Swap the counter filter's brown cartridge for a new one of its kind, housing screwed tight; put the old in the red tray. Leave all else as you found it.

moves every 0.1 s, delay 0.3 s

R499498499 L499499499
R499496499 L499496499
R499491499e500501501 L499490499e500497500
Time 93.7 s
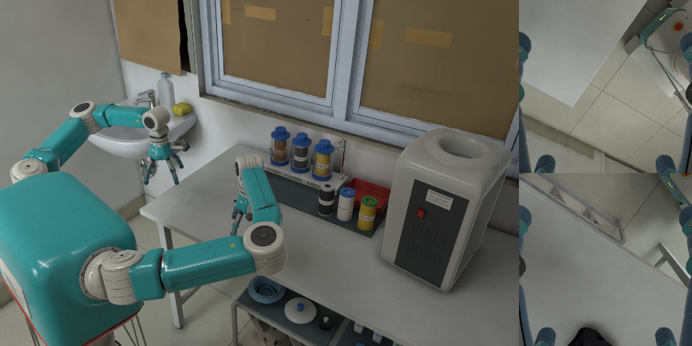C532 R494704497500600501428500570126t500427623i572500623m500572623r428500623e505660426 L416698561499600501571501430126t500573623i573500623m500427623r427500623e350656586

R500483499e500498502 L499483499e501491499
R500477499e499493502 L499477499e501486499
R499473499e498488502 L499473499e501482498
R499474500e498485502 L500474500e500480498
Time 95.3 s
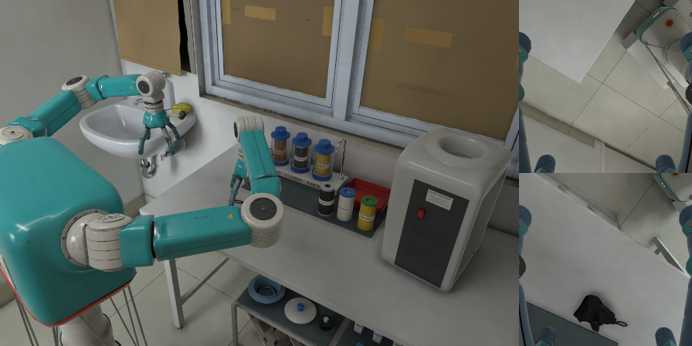C532 R494673497500600501428500570126t500427623i572500623m500572623r428500623e503642428 L416668561499600501571501430126t500573623i573500623m500427623r427500623e350631584

L500498500
R500497499
hold
B500500499
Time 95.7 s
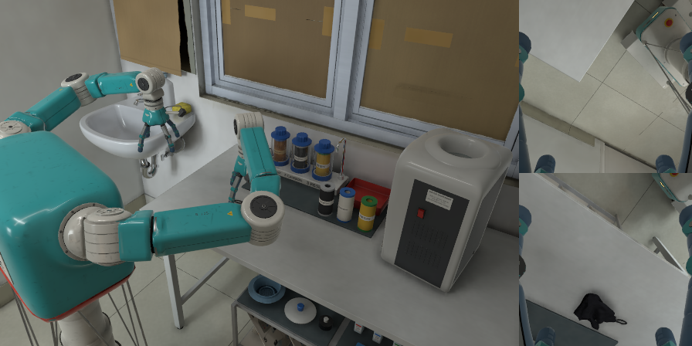C532 R494672497500600500428500570126t500427623i572500623m500572623r428500623e502640428 L416666561499600501571501430126t500573623i573500623m500427623r427500623e350628584

B503500492
B506500480
L501499499 B510499467
R500499498 B514498456
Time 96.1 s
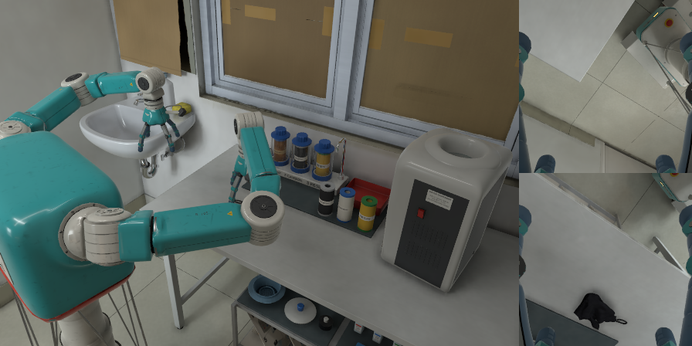C532 R494671497500600501428500570126t500427623i572500623m500572623r428500623e502640428 L416666562499600501571501430126t500573623i573500623m500427623r427500623e350628584

B517497448
B520495443
B522493439
R500498498 B524490442
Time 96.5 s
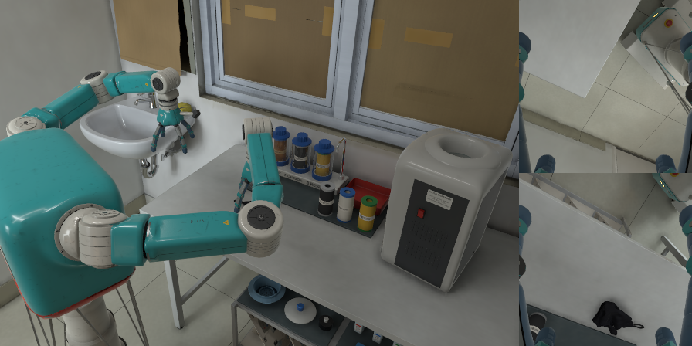C532 R501671486501600501437500578126t500427623i572500623m500572623r428500623e502640419 L431666559499600501563501422126t500573623i573500623m500427623r427500623e365628588

B525488446
B526485446
R500499500 L500499499 B526483448
B526481450
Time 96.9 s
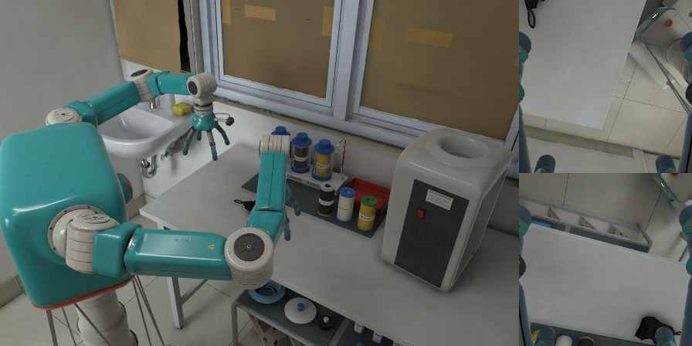C532 R512671463501600500457500590126t500427623i572500623m500572623r428500623e497640398 L461666550499600501543501410126t500573623i573500623m500427623r427500623e402628594

B524479455
B522477463
B519475473
B515473484
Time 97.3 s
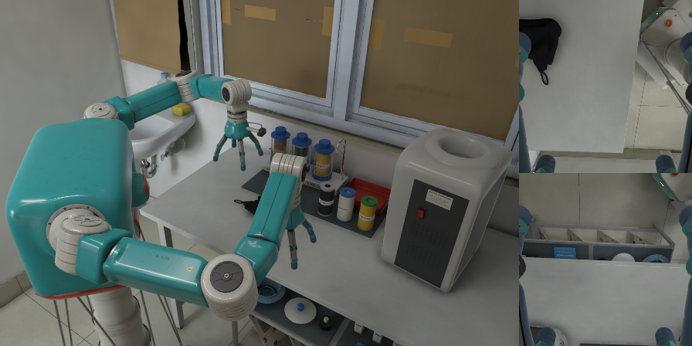C532 R518671440501600500477500597126t500427623i572500623m500572623r428500623e488640380 L487666536500600501522501402126t500573623i573500623m500427623r427500623e439628592

B511472495
R498498501 L497498501 B507471506
hold
hold
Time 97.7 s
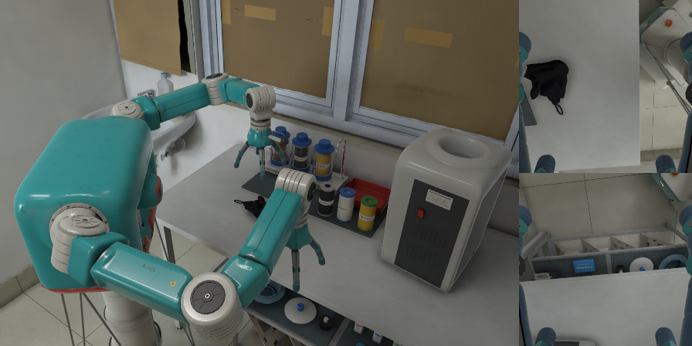C532 R520672426500600500491500600126t500427623i572500623m500572623r428500623e482640369 L503666525500600501508501400126t500573623i573500623m500427623r427500623e465628586

R499498501
hold
hold
hold
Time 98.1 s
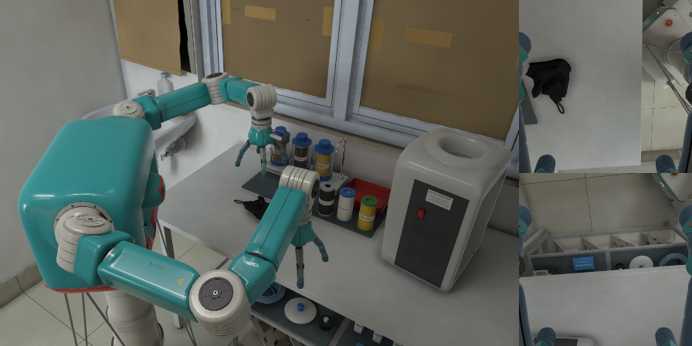C532 R522671429501600500489500599126t500427623i572500623m500572623r428500623e485640370 L502666528500600501511501401126t500573623i573500623m500427623r427500623e465628587

hold
hold
B500500499
B504500493
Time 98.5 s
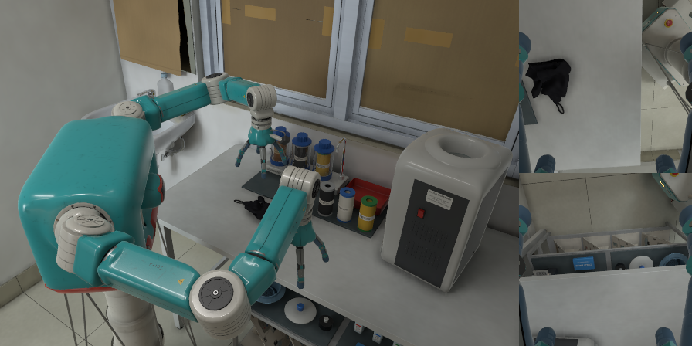C532 R522671429501600500489500599126t500427623i572500623m500572623r428500623e485640370 L502666528500600501511501401126t500573623i573500623m500427623r427500623e465628587

B510500480
B518499467
R501500498 B525498459
L502500499 B531497453
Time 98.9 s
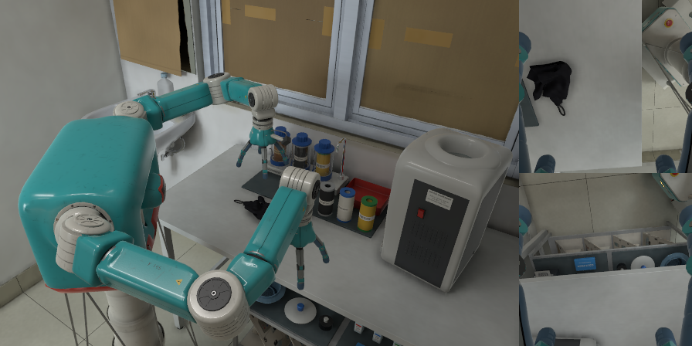C532 R522671426501600500491500600126t500427623i572500623m500572623r428500623e485640370 L504666526500600501508501400126t500573623i573500623m500427623r427500623e467628586

B535495449
B536493450
L500499499 B535491452
R499499500 B533490458
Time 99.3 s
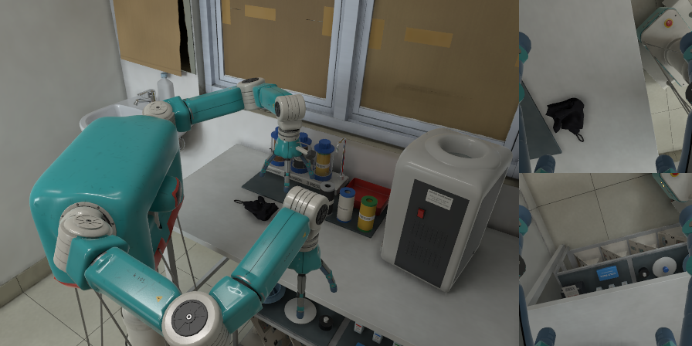C532 R524671406501600500509500600126t500427623i572500623m500572623r428500623e477640358 L524666507500600501490501400126t500573623i573500623m500427623r427500623e495628575

B529488468
B522486479
R499498501 B514485493
R498497502 L497497503 B506483509
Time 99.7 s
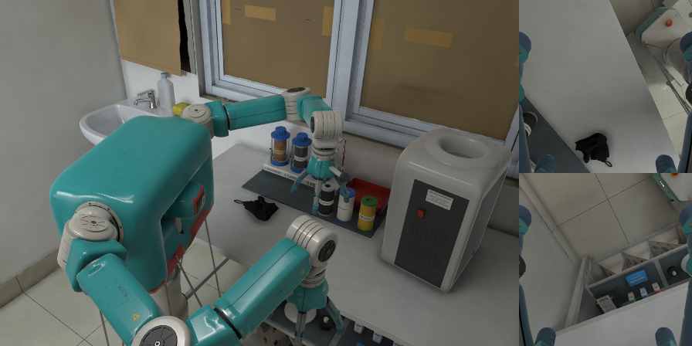C532 R524671384501600500529500596126t500427623i572500623m500572623r428500623e468640346 L545666483500600501471501404126t500573623i573500623m500427623r427500623e530628554

hold
hold
hold
hold
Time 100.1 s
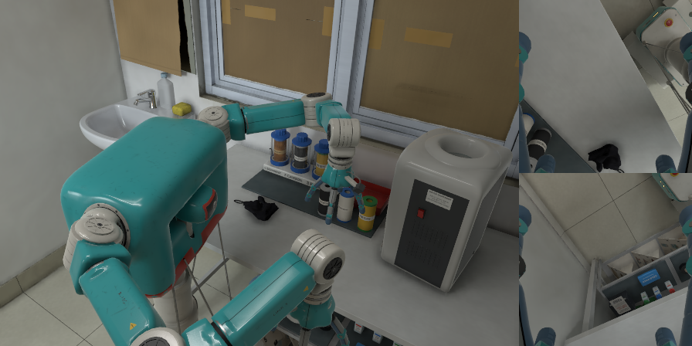C532 R526672378501600500533500594126t500427623i572500623m500572623r428500623e466640342 L551666476500600501466501406126t500573623i573500623m500427623r427500623e544628545

hold
hold
L497500513499496500500t500493500i493500500m500507500r507500500e496492516 B500500500
L495502526499491500500t500488500i488500500m500512500r512500500e492489532
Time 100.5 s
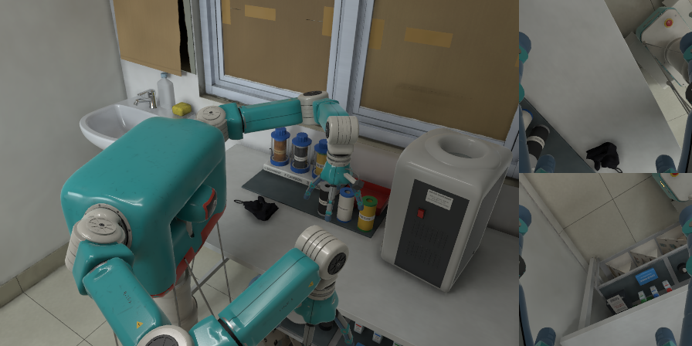C532 R527671380501600500532500595126t500427623i572500623m500572623r428500623e469640342 L551666478500600501468501405126t500573623i573500623m500427623r427500623e542628547

L495504539499489500500t500489500i488500500m500511500r512500500
R496497501 L490503547500489500500t500491500i489500500m500511500r511500500
L489503550500489500500t500494500i489500500m500511500r511500500
R499499499 L493505550500489500500t500495500i489500500m500511500r511500500
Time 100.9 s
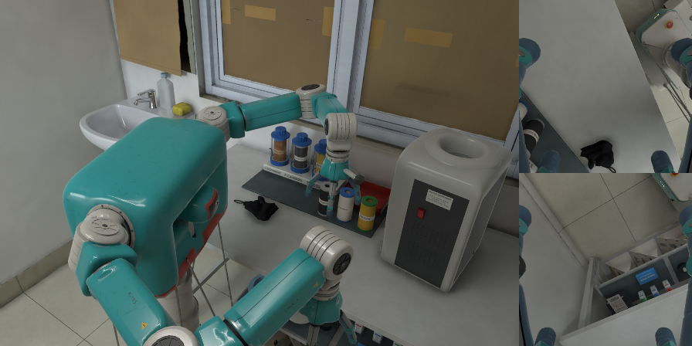C532 R529672380500600500531500595126t500427623i572500623m500572623r428500623e471640342 L551667486500600500476500403115t500564623i564500624m500436624r436500624e541626554

R500500499 L493506551500490501500t500495500i489500500m500511500r511500500
L491505552500489501500t500494500i496500500m500504500r504500500
R498498501 L489504553500489500500t500492500i496500500m500504500r504500500
R500498501 L490504553500489500500t500492500i497500500m500503500r503500500
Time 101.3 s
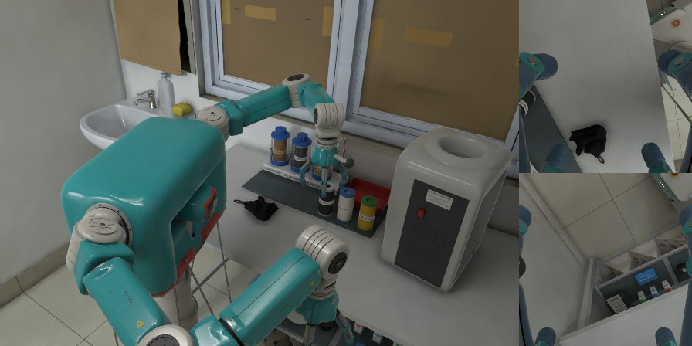C532 R528671380500600500531500595126t500427623i572500623m500572623r428500623e469640342 L547669507500600500492500400094t500556624i551500623m500448623r449500623e532625574

R502499501 L492505554500489500500t500497500i488500499m500512499r512500499
L492505553501489500500t500501500i498500500m500502500r502500500
L491505552501489500500t500501500i499500500m500501500r501500500
L491505552500489500500t500497500i504500500m500497500r496500500
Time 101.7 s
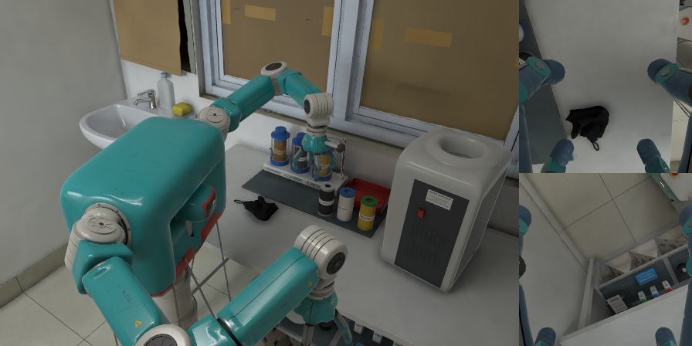C532 R527671380501600500532500595126t500427623i572500623m500572623r428500623e469640342 L543672530500600499508499400080t500547624i546500623m500454623r454500623e515622594

L492505552500489500500m500498500
L492504552500489500500
L492504552500489500500
L491505552500489500500
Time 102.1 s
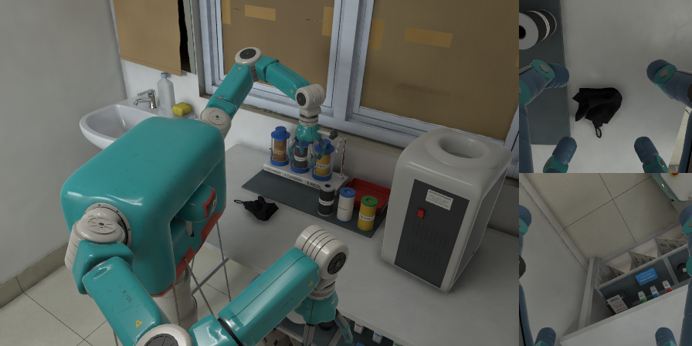C532 R527671380501600500532500595126t500427623i572500623m500572623r428500623e469640342 L539675552500600500525500403077t500547624i544500623m500456623r456500623e493614605

L492505553501489500500e468489499
L492505552501489500500
L492505552500490500500
L491505552500490500500
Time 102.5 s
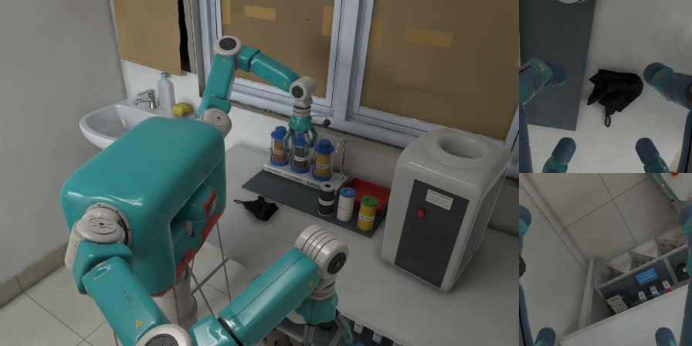C532 R527671380501600500532500595126t500427623i572500623m500572623r428500623e469640342 L535677574500600499540500409076t500545624i545500623m500456623r455500623e474605606

L491505552500489500500
L492505553501489500500
L492505552501489500500
L492505552500489500500
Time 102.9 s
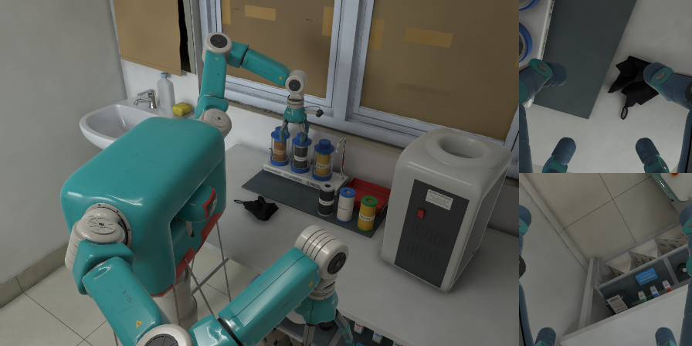C532 R527671380501600500532500595126t500427623i572500623m500572623r428500623e469640342 L531680597500600499554500416076t500545624i545500623m500456623r455500623e465602605

L491505552500489500500e501506504
L491506552501489500500e503508505
L492505550501490499500
L492505549501490500500
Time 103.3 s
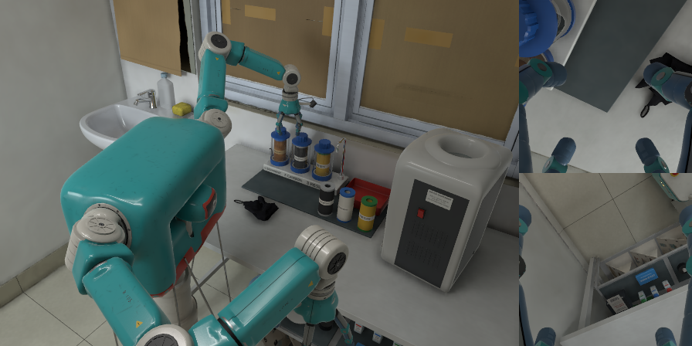C532 R527671380501600500532500595126t500427623i572500623m500572623r428500623e469640342 L528682619500600499568500426076t500545624i545500623m500456623r455500623e463601604

L493504544500489500500
L494504539500489500500
L495502531501489500500
L496501525501490500500
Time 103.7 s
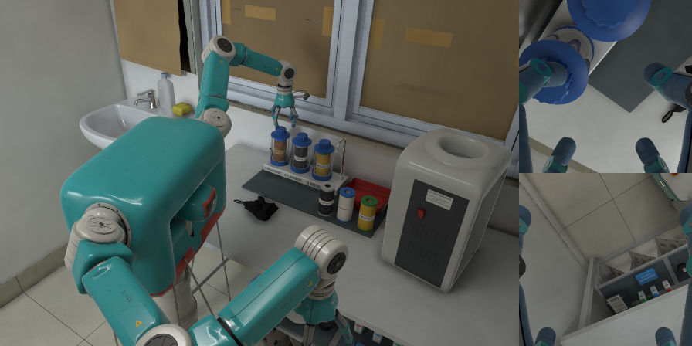C532 R527671380501600500532500595126t500427623i572500623m500572623r428500623e469640342 L524685641500600500578500438076t500545624i545500623m500456623r455500623e466605606

L497500514500494500500
L499500505500498500500
hold
hold
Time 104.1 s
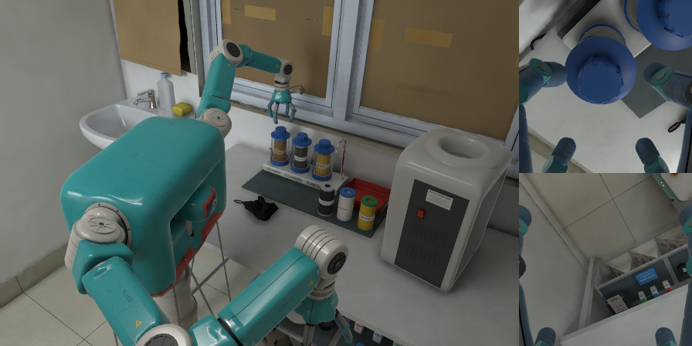C532 R527671380501600500532500595126t500427623i572500623m500572623r428500623e469640342 L522686653500600500587500451076t500545624i545500623m500456623r455500623e471608608

hold
hold
L499498500
hold
hold
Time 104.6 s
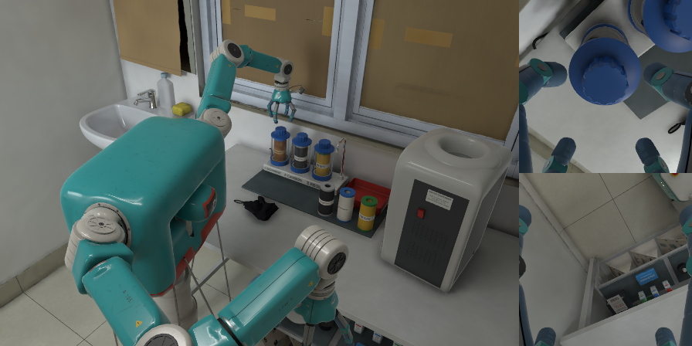C532 R527671380501600500532500595126t500427623i572500623m500572623r428500623e469640342 L522686654500600500587500451076t500545624i545500623m500456623r455500623e472609608

L499499500
hold
hold
L499507501500520500500t500497500i496500500m500504500r504500500
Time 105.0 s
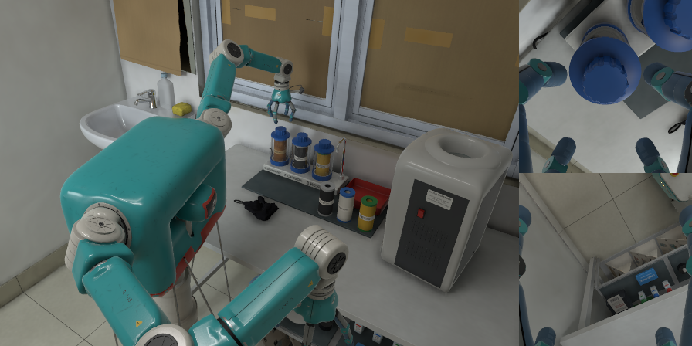C532 R527671380501600500532500595126t500427623i572500623m500572623r428500623e469640342 L522686654500600500587500451076t500545624i545500623m500456623r455500623e472609608

L498515501501540500500t500487498i481500497m500519497r519500497
L499521501501547499500t500496499i495500499m500505499r505500499
L499522501500548500500t500485496i480500495m500520495r520500495
L499520501501548500500t500504500i507500501m500493501r493500501e505510503
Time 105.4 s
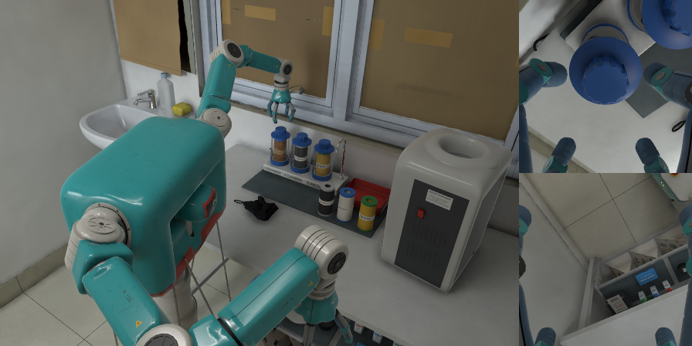C532 R527671380501600500532500595126t500427623i572500623m500572623r428500623e469640342 L522687654500600500581500442075t500544624i544500623m500456623r456500623e472609608

L500518501501548500500t500505501e504510503
L499514501501548500500
L499510501501545500500
L500505500500528500500
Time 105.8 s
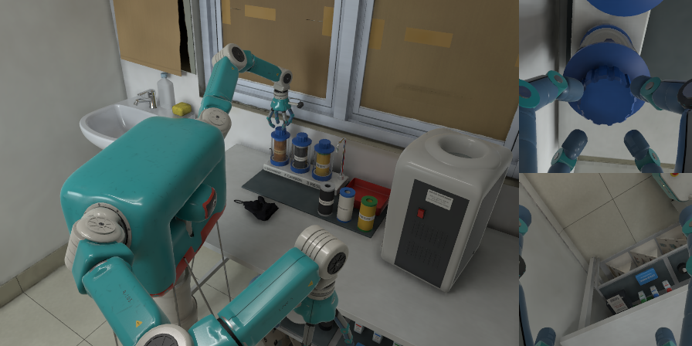C532 R527671380501600500532500595126t500427623i572500623m500572623r428500623e469640342 L522697654500600500524500403048t500532621i529500621m500471621r471500621e474612609

L500501500500510500500
hold
hold
L499501499t500496500i496500500m500504500r504500500
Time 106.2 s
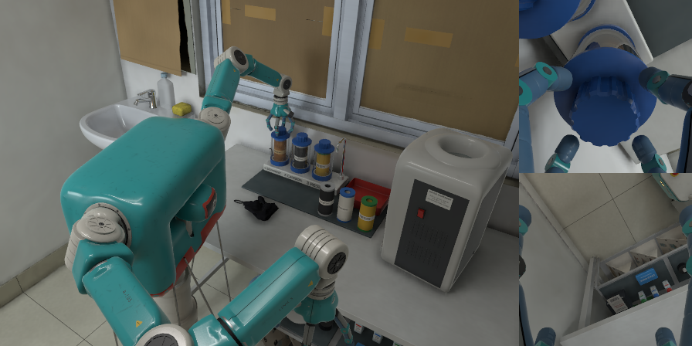C532 R527671380501600500532500595126t500427623i572500623m500572623r428500623e469640342 L522702654500600500465500406067t500541623i541500623m500460623r459500623e476615610

L500503499t500495500i495500500m500505500r505500500
L500502499t500495500
L500500500t500495500i495500500m500505500r505500500
Lt500495500i495500500m500505500r505500500
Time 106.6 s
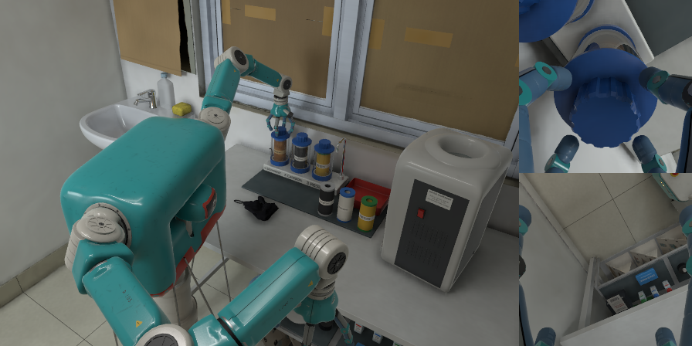C532 R527671380501600500532500595126t500427623i572500623m500572623r428500623e469640342 L522702654500600500464500407067t500540623i540500623m500460623r460500623e476615610

Lt500495500m500505500
Lt500495500i495500500m500505500r505500500
Lt500495500i496500500m500505500r504500500
Lt500495500i496500500m500505500r504500500
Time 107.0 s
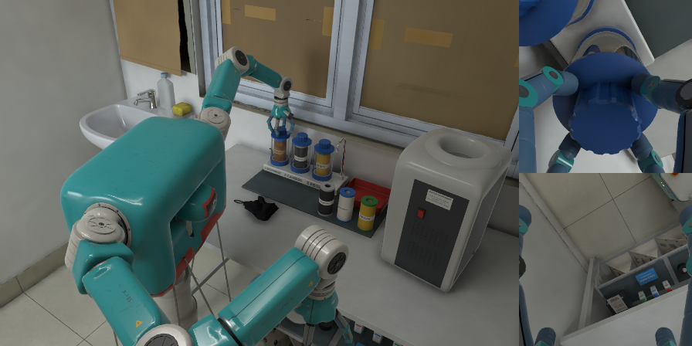C532 R527671380501600500532500595126t500427623i572500623m500572623r428500623e469640342 L522703654500600500464500407054t500534623i535500623m500466623r465500623e477615610

Lt500500499i496500500m500505500r504500500
Lt500501499i500500501m500505500r504500500
Lm500501500r505500500
Li499500499m500502499r501500500
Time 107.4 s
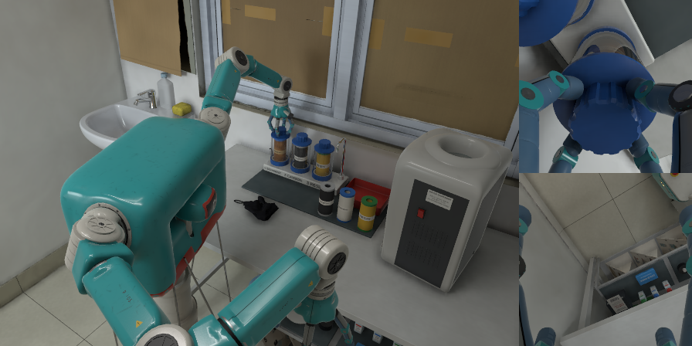C532 R527671380501600500532500595126t500427623i572500623m500572623r428500623e469640342 L522703654500600500464500407045t500529624i530500623m500471623r470500623e477615610

Lt500488496i482500493m500517493r516500494
Lt500478491i468500484m500531484r530500485
L500500500499497500500t500471485i460500475m500540474r539500474
L500500500499476500500r538500476
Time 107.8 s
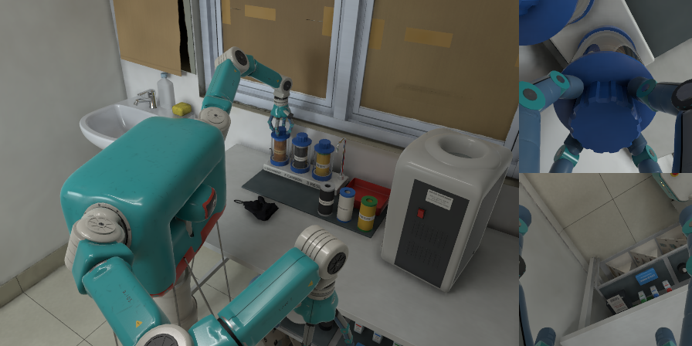C532 R527671380501600500532500595126t500427623i572500623m500572623r428500623e469640342 L522703654500600500464500407046t500531623i531500624m500472624r472500623e476615610

L499499500499453499500m500538475r537500476
L499499500499443499500t500473486i462500476r537500477
L500499500499441500500
L500499500499440500500
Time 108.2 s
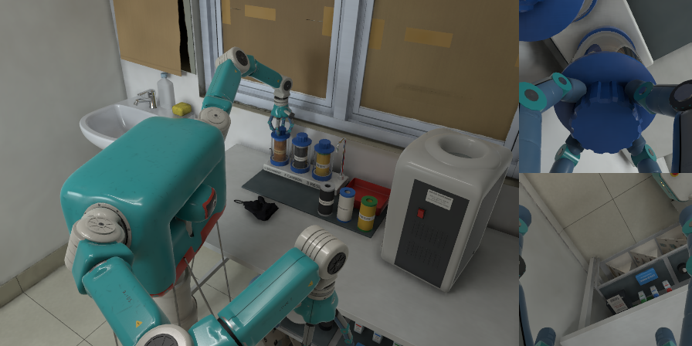C532 R527671380501600500532500595126t500427623i572500623m500572623r428500623e469640342 L522703654499600500477500403041t500528622i528500623m500474622r474500622e477615609

L500499501499440499500e500501500
L500500501499441499500
L500500501499441499500
L500500501499441499500
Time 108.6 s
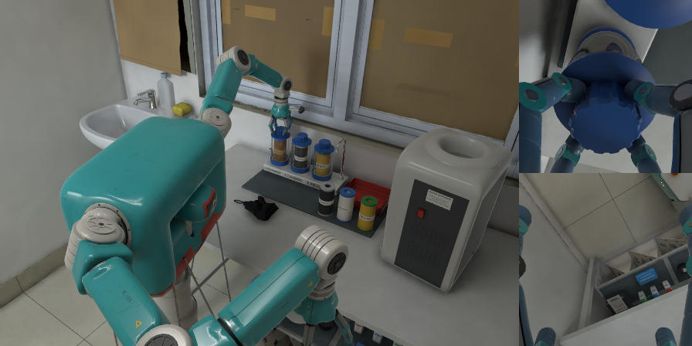C532 R527671380501600500532500595126t500427623i572500623m500572623r428500623e469640342 L522703654499600500559501419041t500528622i528500623m500474622r474500622e478614609

L500500502499441499500
L500500502499441499500
L500500502499441499500
L500500502499441499500
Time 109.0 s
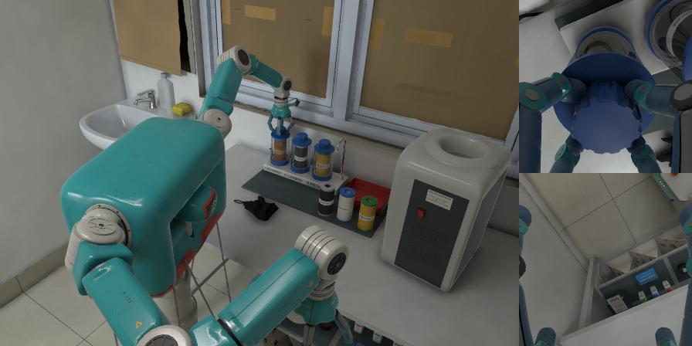C532 R527671379501600500532500595126t500427623i572500623m500572623r428500623e469640342 L522703654499600500600501493041t500528622i528500622m500474622r474500622e478613609

L499500502499440499500
L499500502500441499500
L499500502500441499500e499500501
L498500502499441499500
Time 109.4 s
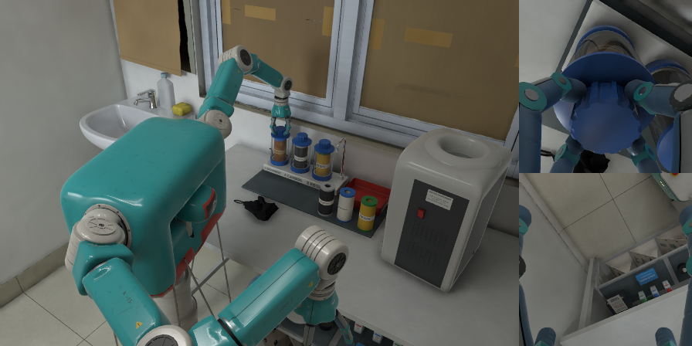C532 R527671380501600500532500595126t500427623i572500623m500572623r428500623e469640342 L522703653499600500569501572041t500528622i528500622m500474622r474500622e480613608

L498500502499441499500
L498500502500441500500
L498500502500441500500
L498500502500441499500
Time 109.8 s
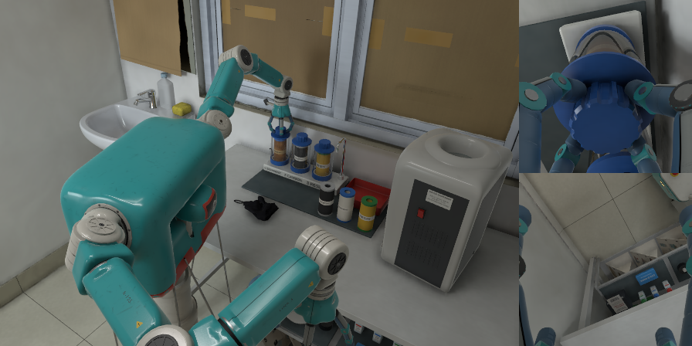C532 R527671380501600500532500595126t500427623i572500623m500572623r428500623e469640342 L522702654500600500489500599041t500528622i528500622m500474622r474500622e480612608

L497500501499441499500
L497500501499441500500
L498500501499445500500t500479491i470500485m500530484r530500485
L498500500500464500500t500492497i489500496m500511496r511500496
